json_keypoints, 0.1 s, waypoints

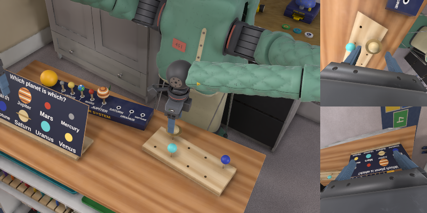R 816 -351 303, 0 0 -100, 0 -100 0, 110. L 513 111 115, 0 0 -100, -99 -12 0, 70. Camera 1276 412 985, -65 -31 -70, -47 88 5
{"right": {"points": [816.3, -351.5, 423.4, 816.0, -286.2, 303.6, 816.0, -416.2, 303.2]}, "left": {"points": [512.9, 111.6, 235.4, 468.5, 106.0, 115.4, 557.6, 117.0, 115.5]}}

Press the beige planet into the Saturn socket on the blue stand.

{"right": {"points": [815.9, -350.5, 423.9, 815.7, -285.3, 304.0, 815.7, -415.3, 303.8]}, "left": {"points": [513.5, 111.4, 235.6, 468.3, 105.7, 115.9, 557.3, 117.4, 115.4]}}
